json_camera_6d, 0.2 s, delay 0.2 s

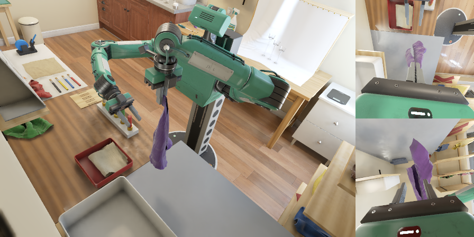R -185 9 909, 63 75 -19, 68 -42 60, 46. L -57 -63 733, -15 72 67, 76 -35 55, 2. Base. Camera 1727, 14 -73 -67
{"right": {"position": [-0.185, 0.009, 0.909], "rotation": [-0.370, 0.507, 0.778, 0.681, -0.421, 0.599], "gripper": 0.046}, "left": {"position": [-0.057, -0.063, 0.733], "rotation": [-0.633, -0.594, 0.496, 0.759, -0.354, 0.546], "gripper": 0.002}, "base": [0.000, 0.000, 0.000]}

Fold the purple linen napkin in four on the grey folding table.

{"right": {"position": [-0.182, 0.014, 0.908], "rotation": [-0.364, 0.503, 0.784, 0.700, -0.407, 0.586], "gripper": 0.043}, "left": {"position": [-0.057, -0.063, 0.733], "rotation": [-0.633, -0.594, 0.497, 0.760, -0.353, 0.545], "gripper": 0.000}, "base": [0.000, 0.000, 0.000]}
